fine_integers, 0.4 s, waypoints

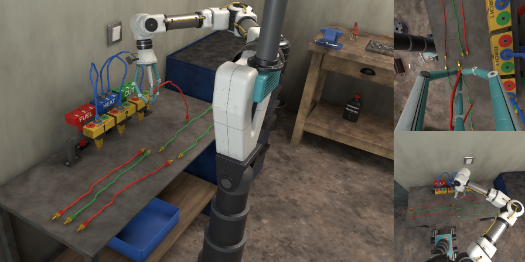R 473 -234 215, -24 14 -96, 70 -66 -27, 9, tips 0 -10 199, 10 6 197, -9 6 199. Base. Camera -289 877 929, 38 -76 -53, -87 -49 8
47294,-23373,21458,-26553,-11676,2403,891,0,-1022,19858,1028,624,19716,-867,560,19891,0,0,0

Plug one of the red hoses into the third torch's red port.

56504,-30396,22035,-28389,-9845,4550,1647,0,1123,19009,-920,-439,18963,1740,-1703,18339,-1,11,0
